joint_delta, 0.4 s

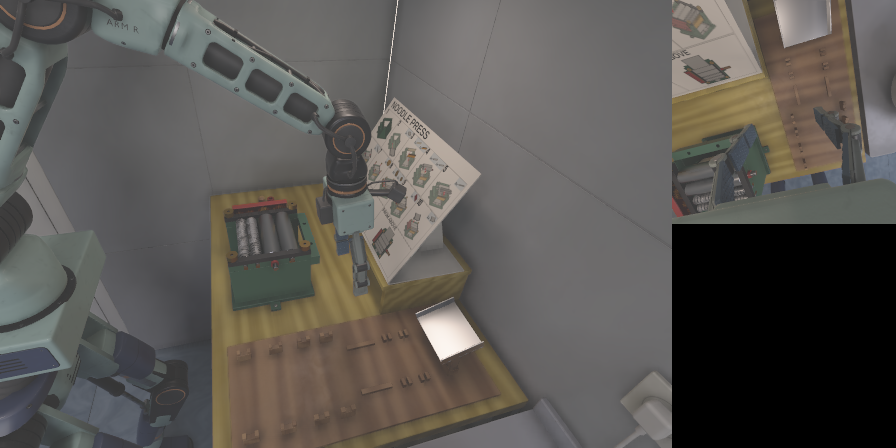R joints 6 31 0 91 0 51 -6, 585 -59 214, 10 -1 -99, 0 -100 1, 100. Torso joints 389. Base. Camera 406 -516 700, 24 75 -62, 96 -27 4

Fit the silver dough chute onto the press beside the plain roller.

R545596508376516462448534 B500500500
